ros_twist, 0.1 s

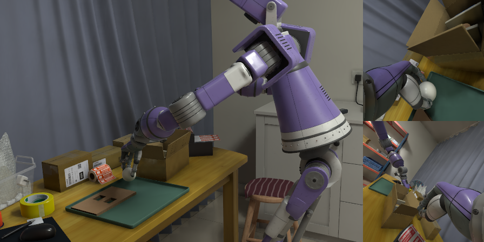R 468 -205 222, 25 52 -82, 36 74 58, 0, tips 15 42 123, 24 50 125, 6 50 125, -10 41 60. L 563 247 63, 16 20 -97, -82 57 -1, 46, tips 15 -15 125, 23 -75 126, 6 -76 126, -10 -40 59. Base. Camera -400 1697 682, 43 -87 -24, -90 -44 -3

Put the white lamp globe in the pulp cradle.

right_twist: {linear: {x: 0.000, y: 0.000, z: 0.000}, angular: {x: 0.00, y: 0.00, z: 0.00}}
right_gripper: {position: 0.000}
right_thumb: {thumb_x: 0.000, thumb_y: 0.000, thumb_z: 0.000}
right_index: {index_x: 0.000, index_y: 0.000, index_z: 0.000}
right_middle: {middle_x: 0.000, middle_y: 0.000, middle_z: 0.000}
right_ring: {ring_x: 0.000, ring_y: 0.000, ring_z: 0.000}
left_twist: {linear: {x: 0.004, y: 0.002, z: 0.217}, angular: {x: -0.02, y: 0.06, z: 0.65}}
left_gripper: {position: 0.031}
left_thumb: {thumb_x: 0.000, thumb_y: 0.000, thumb_z: 0.000}
left_index: {index_x: 0.000, index_y: 0.000, index_z: 0.000}
left_middle: {middle_x: 0.000, middle_y: 0.000, middle_z: 0.000}
left_ring: {ring_x: 0.000, ring_y: 0.000, ring_z: 0.000}
cmd_vel: {linear: {x: 0.000, y: 0.000}, angular: {z: 0.00}}
